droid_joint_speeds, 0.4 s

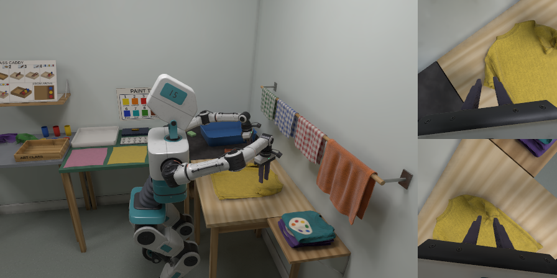R joints 112 18 -109 67 -68 85 -75, 573 -117 99, 6 2 -100, -87 -49 -6, 34. L joints 96 35 -81 78 87 -87 15, 605 184 105, 25 -13 -96, -47 -88 -1, 34. Torso joints 210. Base. Camera -12 -1416 1024, 17 88 -44, 98 -18 2

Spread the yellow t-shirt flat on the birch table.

[-0.03, -0.05, -0.01, 0.19, -0.21, -0.10, -0.41, 0.75, -0.05, 0.00, -0.03, 0.14, -0.11, 0.05, 0.41, 0.75, 0.000, 0.000, 0.000, 0.000]
